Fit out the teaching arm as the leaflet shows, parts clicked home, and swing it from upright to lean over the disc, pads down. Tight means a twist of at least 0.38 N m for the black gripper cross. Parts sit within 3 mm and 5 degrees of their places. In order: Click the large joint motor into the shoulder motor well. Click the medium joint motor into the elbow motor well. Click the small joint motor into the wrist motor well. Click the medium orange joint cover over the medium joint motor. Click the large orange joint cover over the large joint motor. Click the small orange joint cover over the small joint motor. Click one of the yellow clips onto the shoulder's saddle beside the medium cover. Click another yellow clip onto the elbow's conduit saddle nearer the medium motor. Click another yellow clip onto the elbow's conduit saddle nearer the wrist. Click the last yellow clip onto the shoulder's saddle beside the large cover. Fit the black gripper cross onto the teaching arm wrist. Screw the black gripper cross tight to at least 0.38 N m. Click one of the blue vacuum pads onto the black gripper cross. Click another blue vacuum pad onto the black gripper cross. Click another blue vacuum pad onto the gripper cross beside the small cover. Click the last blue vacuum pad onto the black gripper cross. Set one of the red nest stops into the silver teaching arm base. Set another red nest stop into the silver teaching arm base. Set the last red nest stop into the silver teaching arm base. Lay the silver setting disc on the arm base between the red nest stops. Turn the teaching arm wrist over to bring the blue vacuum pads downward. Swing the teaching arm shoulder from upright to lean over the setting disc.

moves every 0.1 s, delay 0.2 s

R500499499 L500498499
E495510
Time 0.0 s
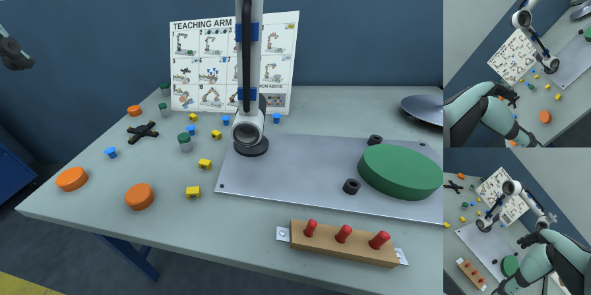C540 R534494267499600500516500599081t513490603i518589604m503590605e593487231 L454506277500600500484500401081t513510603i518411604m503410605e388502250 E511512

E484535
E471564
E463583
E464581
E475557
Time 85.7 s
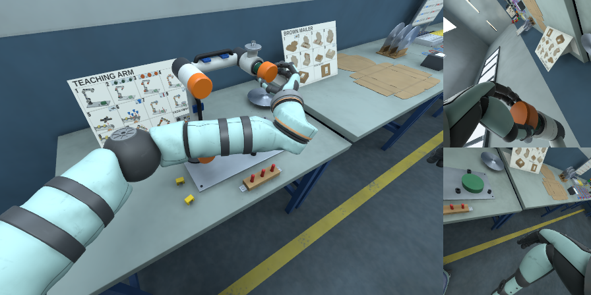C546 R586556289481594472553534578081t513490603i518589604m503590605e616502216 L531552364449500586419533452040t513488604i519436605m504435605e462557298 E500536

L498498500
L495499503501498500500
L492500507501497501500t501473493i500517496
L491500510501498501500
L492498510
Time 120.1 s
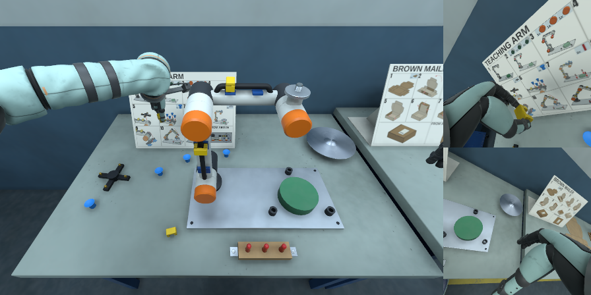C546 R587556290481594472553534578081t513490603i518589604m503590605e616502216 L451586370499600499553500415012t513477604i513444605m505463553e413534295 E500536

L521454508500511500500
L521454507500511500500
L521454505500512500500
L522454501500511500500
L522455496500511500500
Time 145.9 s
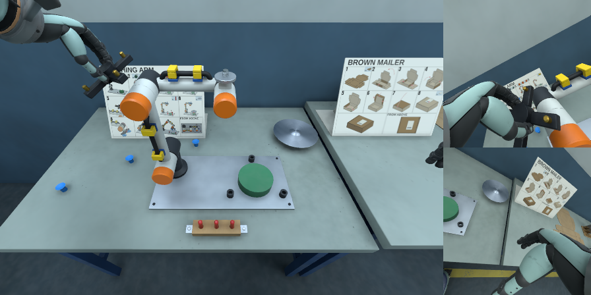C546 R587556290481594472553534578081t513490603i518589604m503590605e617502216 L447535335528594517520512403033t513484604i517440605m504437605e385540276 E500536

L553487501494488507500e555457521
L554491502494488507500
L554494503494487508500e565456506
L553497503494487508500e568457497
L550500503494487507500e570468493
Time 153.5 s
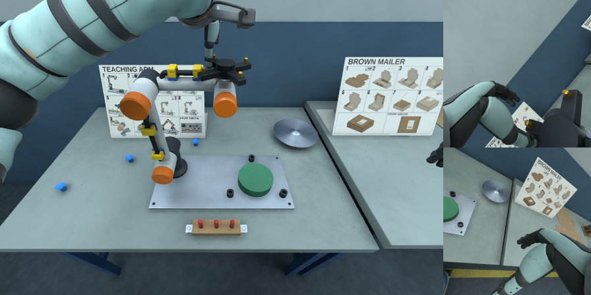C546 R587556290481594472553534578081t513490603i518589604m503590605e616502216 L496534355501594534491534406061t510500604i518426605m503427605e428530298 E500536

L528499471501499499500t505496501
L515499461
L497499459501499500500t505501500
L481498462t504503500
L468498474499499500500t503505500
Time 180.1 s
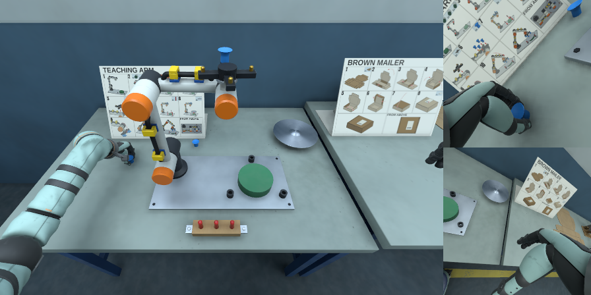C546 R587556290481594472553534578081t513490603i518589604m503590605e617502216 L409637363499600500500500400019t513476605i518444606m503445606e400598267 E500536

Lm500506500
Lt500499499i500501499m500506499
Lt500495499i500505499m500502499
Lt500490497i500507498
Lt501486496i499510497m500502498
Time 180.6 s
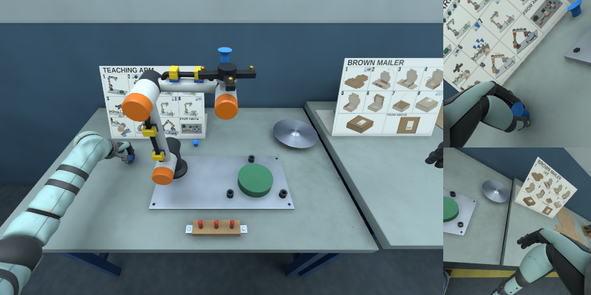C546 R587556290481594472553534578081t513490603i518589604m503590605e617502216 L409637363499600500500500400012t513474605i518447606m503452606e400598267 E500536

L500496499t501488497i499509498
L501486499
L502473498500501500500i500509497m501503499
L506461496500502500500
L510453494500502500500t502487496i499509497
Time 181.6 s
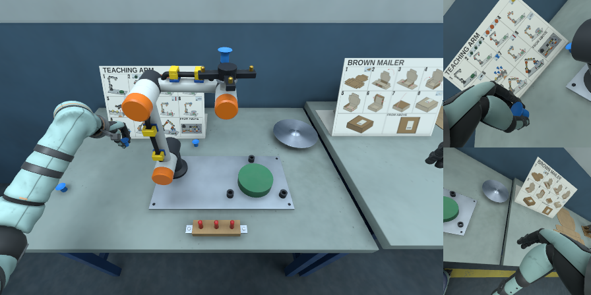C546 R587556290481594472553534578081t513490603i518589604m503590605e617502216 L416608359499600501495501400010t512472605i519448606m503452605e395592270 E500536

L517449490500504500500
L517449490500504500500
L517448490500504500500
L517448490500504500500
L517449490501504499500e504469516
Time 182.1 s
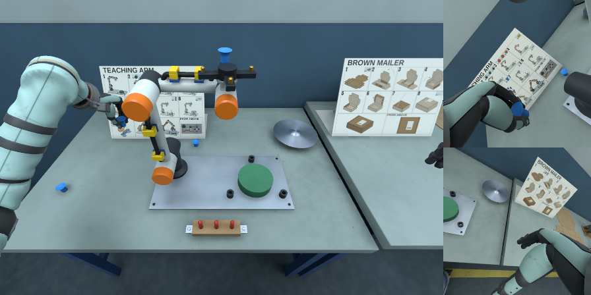C546 R587556290481594472553534578081t513490603i518589604m503590605e617502216 L426581354499600502488502401010t512472605i519448606m503452605e394580276 E500536

L518449491501504499500e506469516
L520450491500504500500e507465516
L522452491500504500500e508462514
L525454491501504500500t503486495i498511496e512464513
L532458490501504500500e517467514
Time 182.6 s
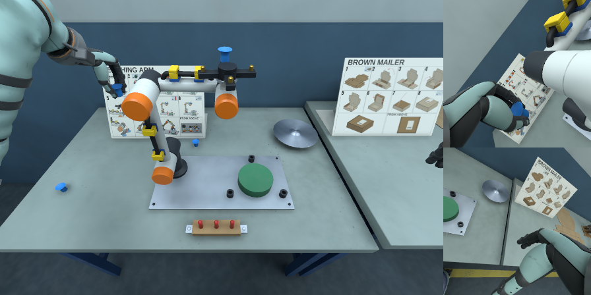C546 R587556290481594472553534578081t513490603i518589604m503590605e617502216 L437553350499600503480503402010t512472605i519448606m503452605e395562284 E500536

L538464489500504499500e520470514
L543471489500504499500e522474513
L546477489501503500500e525477512
L548483488501503500500e528483512
L549488487501504499500
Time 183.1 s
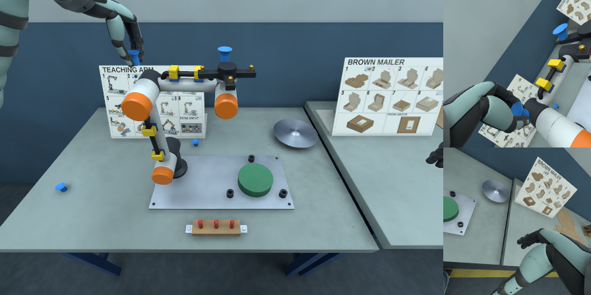C546 R587556290481594472553534578081t513490603i518589604m503590605e616502216 L457534345499600504473504404010t513472605i517448606m503452605e404543292 E500536

L549492487501504499500
L547494487
L540497488500502499500e527494507
L531500490500502499500
L516501494
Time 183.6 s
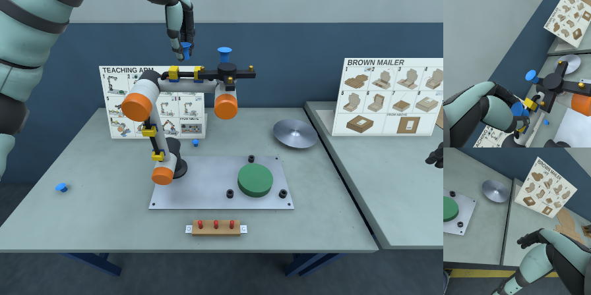C546 R587556290481594472553534578081t513490603i518589604m503590605e616502216 L484530339499600505468505405010t513472605i517448606m503452605e419533297 E500536

L503499498501501500500
L498499499
L498499499500500499500
L499499498
L499503497501500500500
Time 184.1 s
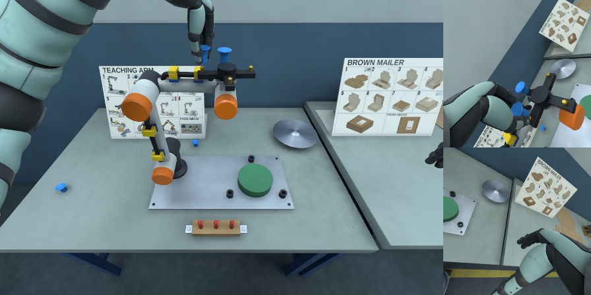C546 R587556290481594472553534578081t513490603i518589604m503590605e616502216 L491530337499600506466505406010t513472605i517448606m503452605e425532299 E500536

L498507497501500501500
L497508498501500501500t501486496m500503499
L498507499
hold
hold
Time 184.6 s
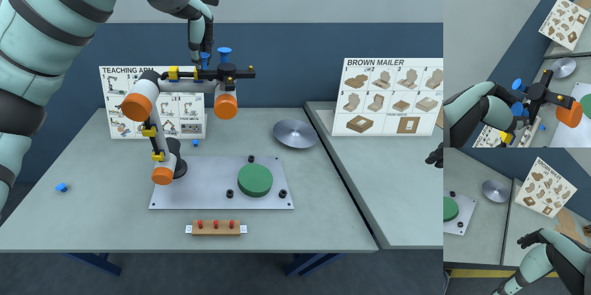C546 R587556290481594472553534578081t513490603i518589604m503590605e616502216 L490534337498600507466506406010t513472605i517448606m503452605e424534299 E500536

L499499498
hold
Lt501489497i500508498
Lt500496499i500503499m500501499
L499499499t500501500i500499500m500499500
Lt500501500m500499500
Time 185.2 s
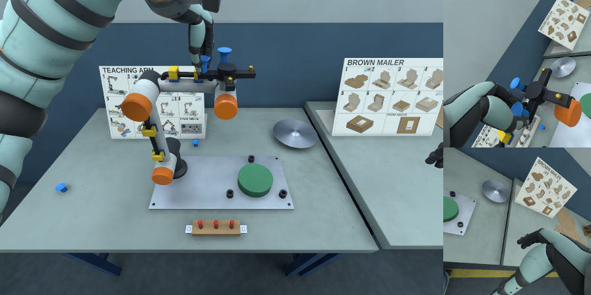C546 R587556290481594472553534578081t513490603i518589604m503590605e616502216 L490535336498600507466506406010t513472605i518448606m503452605e424535299 E500536

Lt500502500i500498500m500498500
Lt500502500i500498500m500497500
L499498499t500505500i500495500m500493500
L499490499498500500500t500509499i500491499m500488500
L500482499496500500500t500509499i500492499m500489500
L501481499496500501500
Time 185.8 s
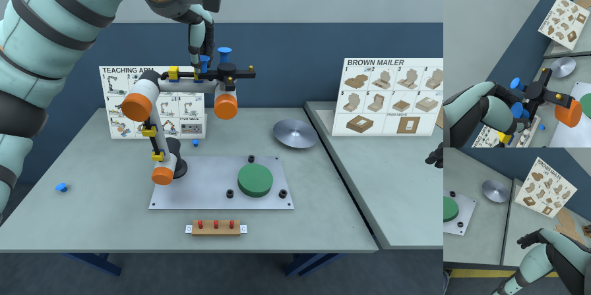C546 R587556290481594472553534578081t513490603i518589604m503590605e616502216 L490534337498600506466505406020t512477605i518443606m503446605e424535299 E500536

L501483499496500501500t500493500i500505500m500505500e510487499
L500490499t500486500i500512500m500512500e507495500
Li500512500m500512500
Lt501499500i500503500m500501500
Lt501495499i500504499m500502499
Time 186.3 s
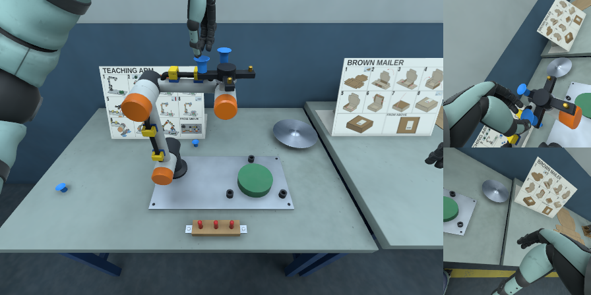C546 R587557290481594472553534578081t513490603i518589604m503590605e616502217 L491527337497600500466499406017t512475605i518445606m503446606e427528298 E500536

L499499498t500497500i500504500m500504500
Lt500497499i500503499m500503499
Lt500494498i500505499m501504499
Lt500501500i500501500m500501500
Lt500498500i500502500m500501500
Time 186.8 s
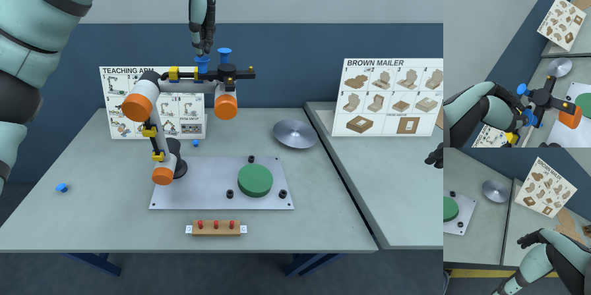C546 R587557290481594472553534578081t513490603i518589604m503590605e616502217 L491527337497600500466499406003t513468603i518453604m504452605e427528298 E500536

L499499499t501495499i500503499m500502500
L499503499t500501501i500499500m500500501
L498507498t500501500i500499500m500501500
L498508498t499504501i500498501m500499500
L499509499
L499509499i500498501
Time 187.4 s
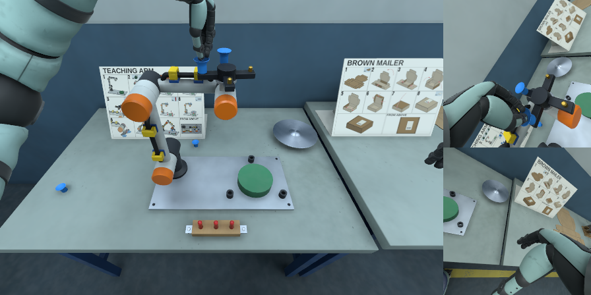C546 R587557290481594472553534578081t513490603i518589604m503590605e616502217 L491529337497600501467500406002t513467603i518453604m503453605e427529298 E500536

Lt500499500i500501500m500501500
Lt501495499i500503499m500502500
Lt501493497i500505498m500503499
hold
L497505499t500496499i500504499m500501500
L497495498t499507503i500499501m500496502
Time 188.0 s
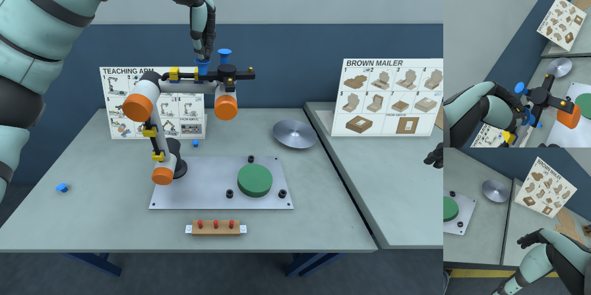C546 R587557290481594472553534578081t513490603i518589604m503590605e616502217 L491530337498600501467500406000t513464603i518453604m503454604e426530299 E500536

L496484498t499512503i500493502m500491502
L490480497t500516502i500488501m500487501
L482484496500499500500t500517500i500484500m500485500e490495496
L467492495500498500500t500515500i500487500m500487500e478502495
L454501494500498500500m500492500
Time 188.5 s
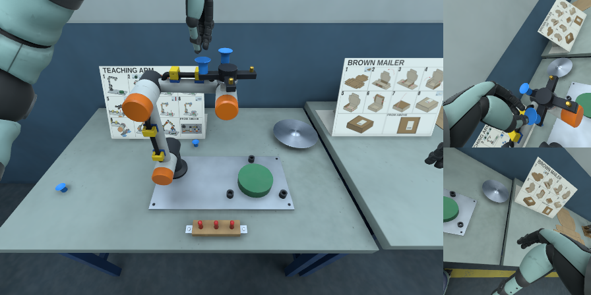C546 R587557290481594472553534578081t513490603i518589604m503590605e616502216 L489525336497600500467499406013t513473604i518447605m503447605e426526297 E500536

L449508494500498500500t500505500
L449513494500497500500e460519487
L450518494499497500500
L452522495499497500500
L454525495499497500500
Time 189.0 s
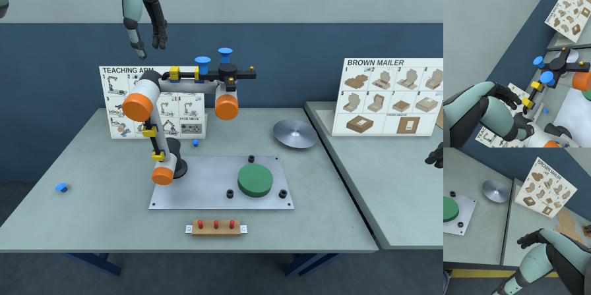C546 R587556290481594472553534578081t513490603i518589604m503590605e617502216 L466527334498600501471500404040t513487604i518435605m503434605e407531292 E500536

L455527495499497500500e469531480
L457529496500497500500e474533480
L458532497500497501500e476533478
L459533497499497501500e480533477
L460534497499496500500e483535476
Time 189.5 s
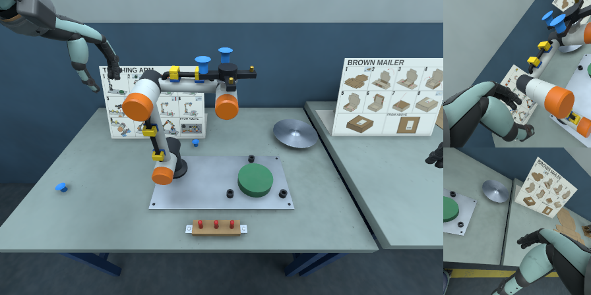C546 R587556290481594472553534578081t513490603i518589604m503590605e617502216 L441542332499600501476500403040t513487604i518435605m503434605e388546280 E500536

L461534497500496500500e486536476
L462536498500497500500e491537477
L462536499499496501500e495537478
L462536498499496501500e499537479
L463537498500497500500e503538480
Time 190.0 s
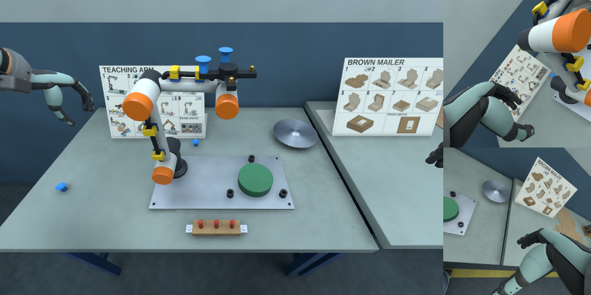C546 R587556290481594472553534578081t513490603i518589604m503590605e617502216 L419561331500600501482501402040t513487604i518435605m503434605e379566266 E500536

L462536499500496500500e506536482
L462536499500496501500e508533484
L462536500500496501500e510531486
L461536500e512527488
L462535500499497501500e512523490
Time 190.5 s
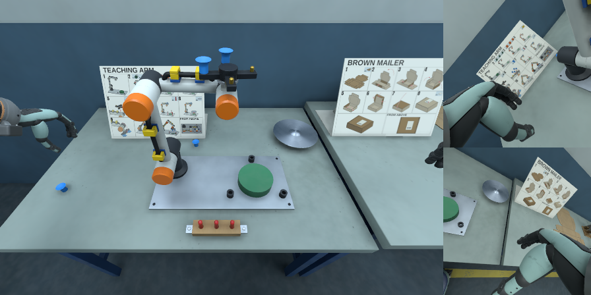C546 R587556290481594472553534578081t513490603i518589604m503590605e617502217 L398582330500600500488500401040t513487604i518435605m503434605e381586255 E500536

L461534500500496501500e511519492
L461534500500496500500e509516494
L461535500500497500500e508512496
L464537500500497501500e508511497
L471541500500497501500e510511497
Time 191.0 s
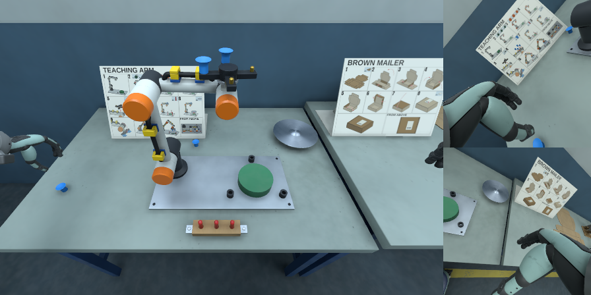C546 R587556290481594472553534578081t513490603i518589604m503590605e617502217 L376601331501600500495500400040t513487604i518435605m503434605e386598249 E500536

L480544500500498501500e511512497
L488540500501498501500
L495532500501498501500
L500518499
L501505499
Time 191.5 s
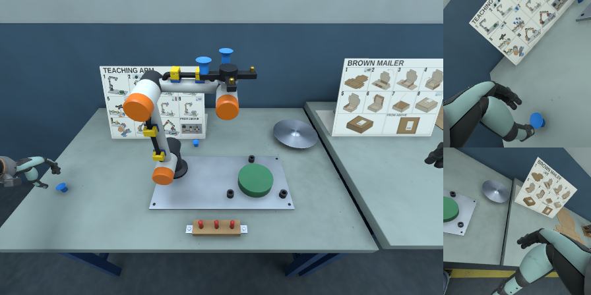C546 R587556290481594472553534578081t513490603i518589604m503590605e617502217 L362624331501600500499500400040t513487604i518435605m503434605e391604247 E500536

hold
hold
L502507500
L503516501
L502517501499500501500
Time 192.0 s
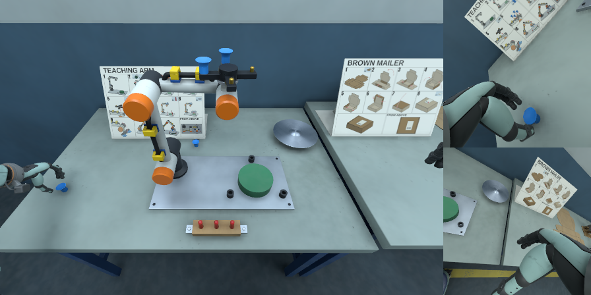C546 R587556290481594472553534578081t513490603i518589604m503590605e617502217 L361629331500600500500500400040t513487604i518435605m503434605e392605246 E500536

L501514500t500497500i500503500m500503500
L501508499t500491500i500509500m500509500
Lt500495500i500505500m500505500
L500500499t500496500i500506500m500505500
L500500499t500497500i500506500m500505500
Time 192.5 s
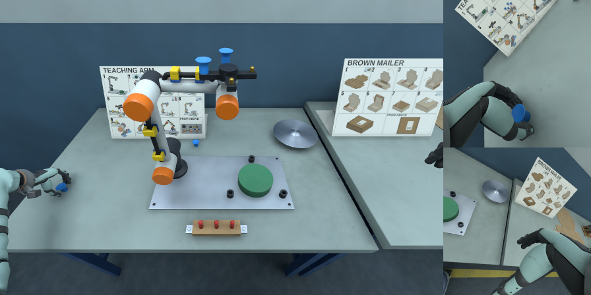C546 R587556290481594472553534578081t513490603i518589604m503590605e617502217 L362637331499600499500499400037t513486604i518436605m503436605e394607246 E500536

Lt500496500m500505500
Lt500496500i500506500m500505500
Lt500496500i500506500m500505500
Lt500496500i500506500m500505500
Lt500496500i500506500m500506500
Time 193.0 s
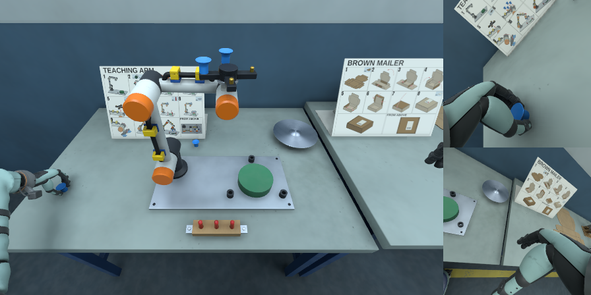C546 R587556290481594472553534578081t513490603i518589604m503590605e617502217 L362638331499600499500499400019t513478604i518447606m503446605e394607246 E500536

Lt500501500i500502500m500506500
Lt500501500i500501499m500506500
Lt500495499i499505498m500501499
Lt501490498i499507498
Lt501488497i499508498m500500498
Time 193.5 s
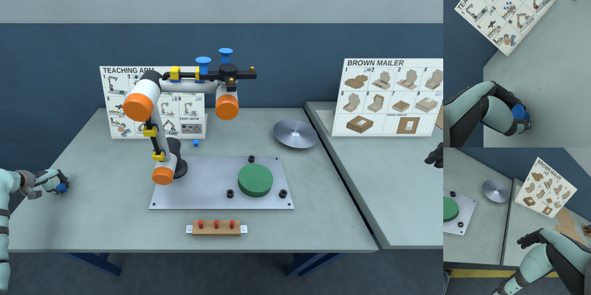C546 R587556290481594472553534578081t513490603i518589604m503590605e617502217 L362638331499600499500499400013t513478605i518451606m503453606e394607246 E500536

L502493499m500502499
L503482498
L510473496501502500500t501491498
L522468492500504500500e499502495
L531466488500506500500t501490498i500509497e499503494
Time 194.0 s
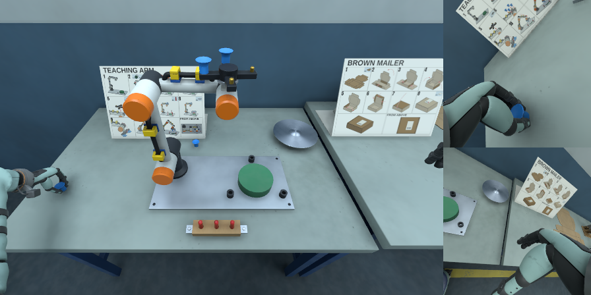C546 R587556290481594472553534578081t513490603i518589604m503590605e617502217 L363634331499600499500499400011t513475604i518452606m503452605e393607246 E500536

L535464486500507499500t501488497m501503499e497500492
L537462485499508499500t501487497i499510497e493495494
L537462485499508499500
L537462485500508499500m500503498
L537462485500509499500
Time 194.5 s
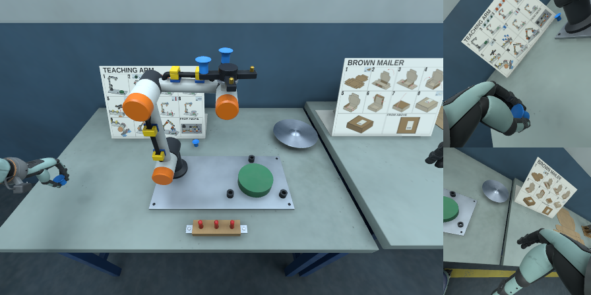C546 R587556290481594472553534578081t513490603i518589604m503590605e617502217 L379616325498600500489500401010t512475605i519452606m504453605e392607241 E500536

L537461486499509499500e482479503
L537461487499510499500e481475507
L537461487499510499500e480471508
L537461487499510499500e482468511
L537460487500510499500e484466514
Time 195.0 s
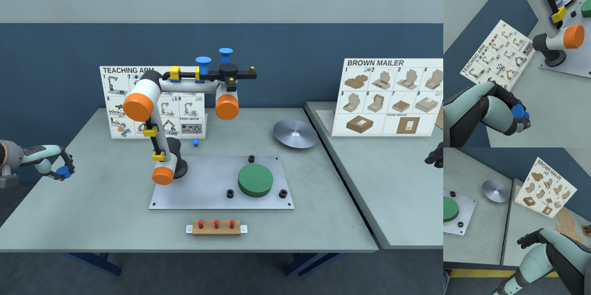C546 R587556290481594472553534578081t513490603i518589604m503590605e617502217 L399595318498600500473500404011t512476605i518452606m503453605e382597241 E500536

L537460488500510499500e487463517
L538461489499510499500e490461520
L538460490499510498500e494460523
L539461491500510498500e499461526
L540462493500510499500e504461529
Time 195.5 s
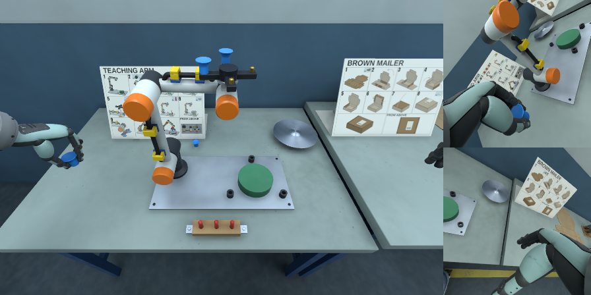C546 R587556290481594472553534578081t513490603i518589604m503590605e617502217 L420574312497600500456499410011t512476605i518452606m503453605e374577249 E500536

L540462495500510499500e509462531
L541462496500510499500e515465534
L543464498500510499500e520469536
L544466500500510498500e528471538
L545467503500510498500e532476538
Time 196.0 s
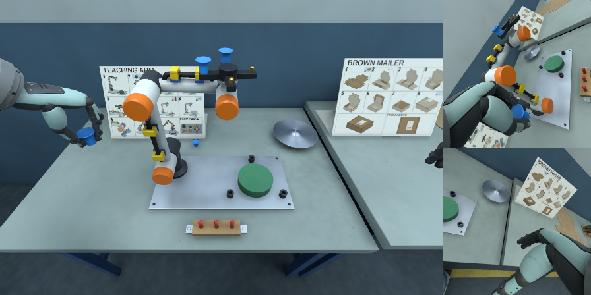C546 R587556290481594472553534578081t513490603i518589604m503590605e617502217 L442554309497600500440498420011t512476605i518452606m503453605e377555265 E500536

L546469506501510499500e537478537
L547473508501509499500e541480534
L549476510501509499500t503487496i499510496m500502499e545484532
L549479512501509499500e548488529
L549482515500508499500e549491525
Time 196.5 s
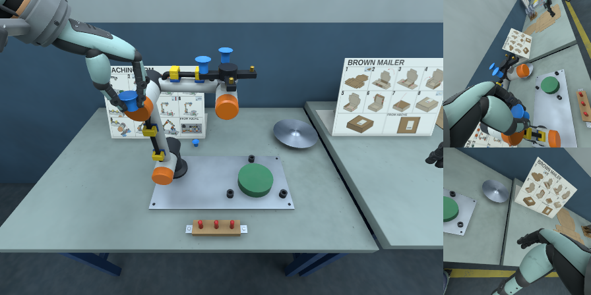C546 R587556290481594472553534578081t513490603i518589604m503590605e616502216 L467538312497600500426498433011t512476605i518452606m503453605e395540285 E500536

L549486518501507499500e550495521
L548491519501507499500e550499517
L544495517501507499500
L536500515501505499500
L523502510501503499500
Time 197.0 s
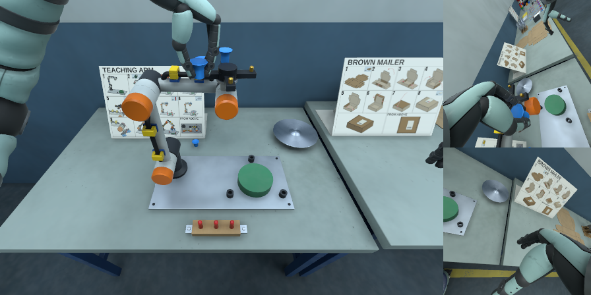C546 R587556290481594472553534578081t513490603i518589604m503590605e616502216 L494530321497600499417497444010t513475604i518452606m503453605e422534298 E500536

L509500504
L501499500
L499498499501500499500
hold
L499501498501500499500t501488497m500502500
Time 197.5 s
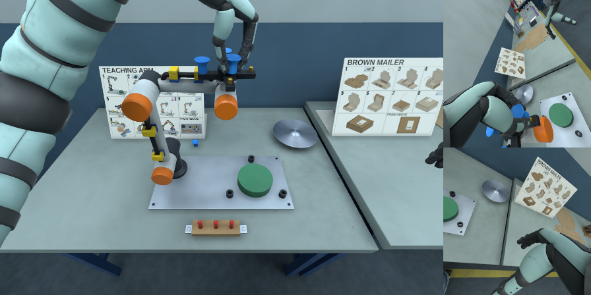C546 R587556290481594472553534578081t513490603i518589604m503590605e616502216 L505530326497600500414498449010t513475604i518452606m503453605e433534300 E500536

L498506498501500497500
L497508498501500497500
L497508498
L498506498
hold
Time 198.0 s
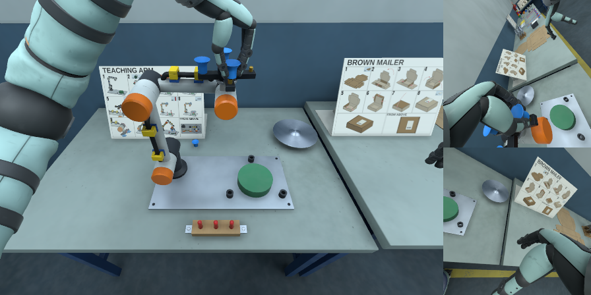C546 R587556290481594472553534578081t513490603i518589604m503590605e616502216 L505533326501600502414501449010t513475605i518452606m503453606e431538301 E500536

hold
hold
hold
hold
hold
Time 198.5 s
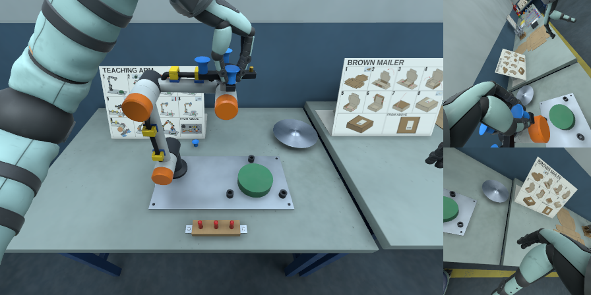C546 R587556290481594472553534578081t513490603i518589604m503590605e616502216 L504535326501600502414502449010t513475605i518452606m503453606e431540301 E500536

L498499499
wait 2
L499499498t501490498i500507498
L499500498t500497499i500502499m500501499
Lt500501500i500499500m500499500
Lt500501500m500498500
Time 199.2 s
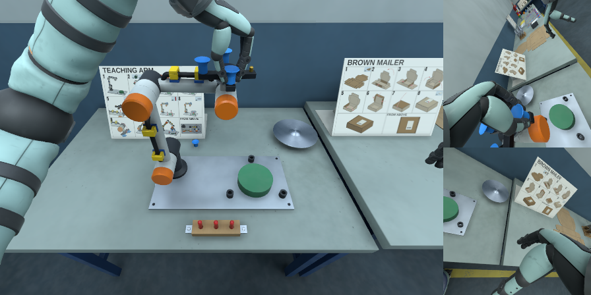C546 R587556290481594472553534578081t513490603i518589604m503590605e616502216 L504535326501600502414502449011t513476605i518452606m503453606e430540301 E500536

Lt500502500i499498500m500498500
L498498499t500502500i500498500m500497500
L498490499t500506500i500493500m500493500
L499482498500500502500t500510500i500487499m500487500e507487499
L499481497500500503500i500488499m500488500
L500483497500500502500t501492500i500503500m501504500
